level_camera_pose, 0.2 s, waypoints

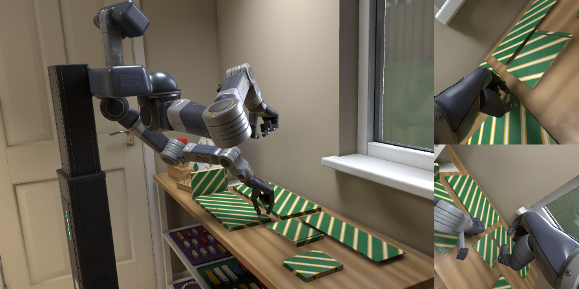R 131 236 1231, 0 100 0, 66 -1 75, 11, tips 18 28 106, 18 66 108, 7 43 74, -10 40 66, -22 39 60. L 139 523 1324, -1 100 -1, -100 -1 -6, 7, tips 14 -30 124, 16 -62 126, 6 -43 74, -10 -41 66, -21 -39 60. Base. Camera 1330, -1 20 98, 100 6 0
R533559558500600500566499575011t500500500i500500500m500500500r500500500l500500500 L535631581499600499400499494007t500500500i500500500m500500500r500500500l500500500 B500500500

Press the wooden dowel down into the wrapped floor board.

R533559558500600500566500575012 L535631581499600499400499494006t504498501i500499500r500500499
